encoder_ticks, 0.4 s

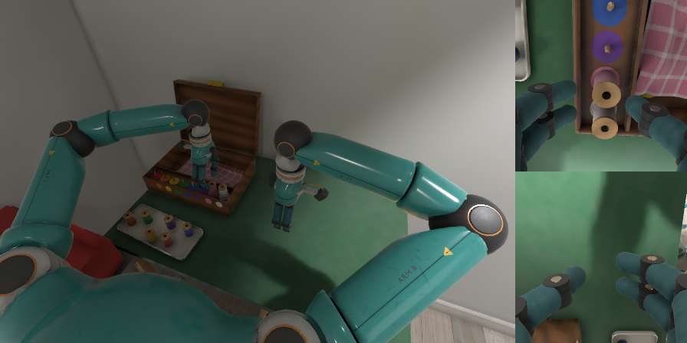R joints 131 80 -70 125 -63 97 85, 394 -180 962, 0 0 -100, -99 14 0, 24, tips 0 -21 146, 12 20 146, -12 20 147. L joints 129 55 -79 93 -75 93 58, 531 90 908, 0 1 -100, 99 -14 0, 40, tips 0 29 146, 12 -28 147, -12 -28 146. Torso joints 334. Base. Camera 1 -219 1479, 71 20 -68, 24 -97 -3
3544,2961,1255,3468,1332,3153,3015,24,0,-21,146,12,20,146,-12,20,147,3516,2679,1148,3110,1192,3104,2713,40,0,29,146,12,-28,147,-12,-28,146,334,0,0,2048

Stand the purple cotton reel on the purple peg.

3544,2961,1255,3468,1332,3153,3015,24,0,-21,146,12,20,147,-12,20,147,3508,2774,1167,3260,1211,3100,2770,40,0,29,146,12,-28,147,-12,-28,146,334,0,0,2048
